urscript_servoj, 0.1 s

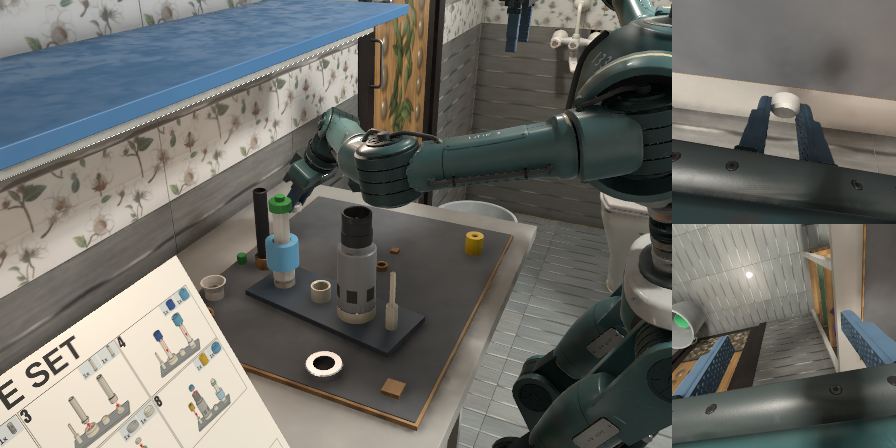R joints 138 70 -100 120 -57 111 -125, 309 -298 1190, 0 0 -100, 0 100 0, 110. L joints 77 21 -89 74 -126 62 -127, 641 71 912, 53 -8 -85, 15 99 0, 27. Torso joints 413. Base. Camera 67 1016 1427, 40 -79 -46, -89 -45 -1
servoj([2.4074, 1.2179, -1.7480, 2.0896, -0.9981, 1.9449, -2.1847]) # right
rq_move(0) # right
servoj([1.3497, 0.3584, -1.5452, 1.2961, -2.1983, 1.0871, -2.2152]) # left
rq_move(194) # left
set_torso([0.413])
set_base([0.000, 0.000, 0.0000])

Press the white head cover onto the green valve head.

servoj([1.3968, 0.4877, -1.5262, 1.4717, -2.1622, 1.1541, -2.2022]) # left
rq_move(214) # left
set_base([0.000, 0.000, 0.0001])
